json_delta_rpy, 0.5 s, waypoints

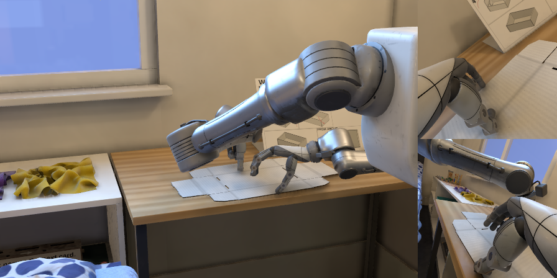R 533 165 803, 6 59 -81, 61 62 49, 70, tips 11 3 134, 25 89 135, 6 89 135, -11 89 131. L 754 156 772, 4 -15 -99, -95 31 -9, 31, tips 15 -21 122, 15 -90 126, 7 -47 80, -11 -43 71. Base. Camera -709 713 1305, 92 -28 -27, -29 -96 -1

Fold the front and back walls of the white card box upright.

{"right": {"position": {"x": 11.4, "y": -1.3, "z": 12.9}, "rotation": {"roll": -0.2, "pitch": -1.9, "yaw": 0.9}, "grip": 0.37, "thumb": {"thumb_x": 5.4, "thumb_y": 32.8, "thumb_z": -2.6}, "index": {"index_x": 0.0, "index_y": 0.2, "index_z": 0.0}, "middle": {"middle_x": 0.0, "middle_y": 0.1, "middle_z": 0.0}, "ring": {"ring_x": 0.0, "ring_y": -0.2, "ring_z": 0.0}}, "left": {"position": {"x": -11.1, "y": -1.9, "z": 6.8}, "rotation": {"roll": -0.1, "pitch": -3.0, "yaw": -0.8}, "grip": 0.12, "thumb": {"thumb_x": 0.2, "thumb_y": 0.7, "thumb_z": 0.3}, "index": {"index_x": 1.6, "index_y": 10.9, "index_z": -2.8}, "middle": {"middle_x": 0.0, "middle_y": -0.1, "middle_z": -0.4}, "ring": {"ring_x": 0.0, "ring_y": 0.0, "ring_z": 0.5}}, "base": {"forward": 0.0, "left": 0.2, "turn_left": 0.0}}
